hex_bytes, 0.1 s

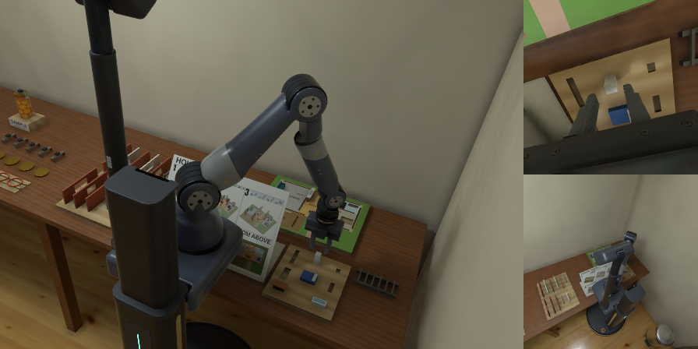R 267 990 1017, 0 100 1, 91 1 -41, 38. Base. Camera 1062, 5 57 82, 100 -8 0

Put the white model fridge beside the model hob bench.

800800800800800800A70800800800
